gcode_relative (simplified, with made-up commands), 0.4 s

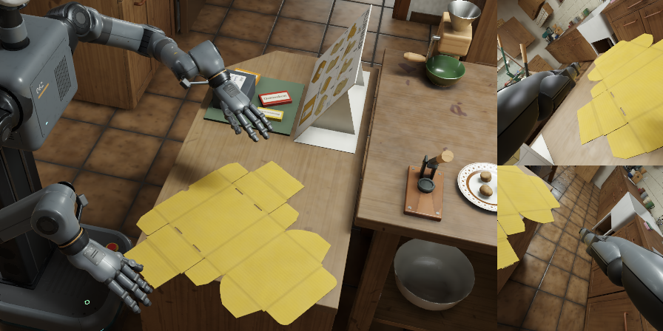R 436 -460 963, -5 0 -100, 98 -21 -5, 27, tips 58 103 74, 33 140 100, 6 153 101, -22 144 97. L 597 102 956, 18 -12 -98, -82 52 -22, 27, tips 58 -103 74, 33 -140 100, 6 -153 102, -22 -144 97. Base. Camera 861 -1195 2179, -12 69 -72, 98 21 4

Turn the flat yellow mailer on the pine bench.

T1 G91 G1 X40.5 Y79.6 Z-57.5 A-1.8 B-3.1 C1.1 S26.5
T2 G91 G1 X0.0 Y0.0 Z0.0 A0.0 B0.0 C0.0 S26.7
